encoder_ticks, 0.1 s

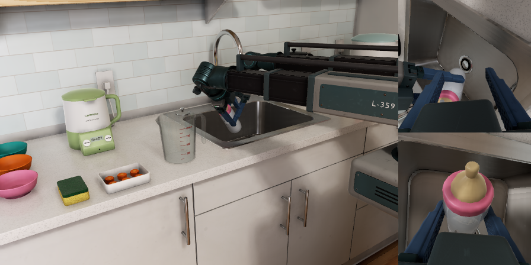R joints -20 167 167 13 -71 -74, 799 152 954, 24 30 -92, 97 -1 25, 54. L joints 17 103 109 44 -87 -167, 697 198 1002, 26 -65 -72, -42 59 -68, 62. Torso joints 685. Camera -271 901 1386, 81 -46 -35, -51 -86 -4
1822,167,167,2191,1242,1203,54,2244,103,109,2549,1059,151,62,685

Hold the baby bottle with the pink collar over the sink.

1831,176,176,2150,1118,1150,47,2227,125,131,2561,1028,138,62,686
